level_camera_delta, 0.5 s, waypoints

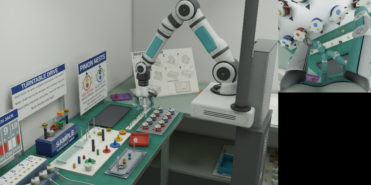R 26 825 1940, 0 100 0, -98 0 21, 5, tips 0 -10 132, 102 -34 138, 7 9 133, -7 9 133, -105 -34 136. Camera 885, 0 35 94, 100 0 0

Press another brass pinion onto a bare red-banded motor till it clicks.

R570515529500486500495t500502499i500500500m498498499r502498499l500500500
